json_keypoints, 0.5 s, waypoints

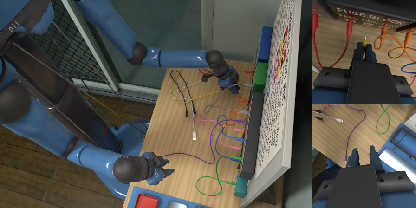R 428 -184 244, 34 34 -88, 72 -70 0, 28. L 608 262 102, 46 0 -89, 0 -100 1, 10. Base. Camera 599 -380 1156, -27 41 -87, 95 28 -16
{"right": {"points": [387.3, -225.1, 349.1, 410.8, -167.3, 243.9, 444.8, -200.6, 244.0]}, "left": {"points": [553.2, 262.1, 208.9, 608.3, 246.5, 102.4, 608.2, 276.8, 102.2]}, "base": [0.0, 0.0, 0.000]}

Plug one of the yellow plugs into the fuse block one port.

{"right": {"points": [386.8, -225.2, 349.3, 410.3, -167.4, 244.1, 444.4, -200.7, 244.2]}, "left": {"points": [570.5, 261.0, 207.2, 625.9, 250.6, 100.8, 625.9, 270.6, 100.7]}}
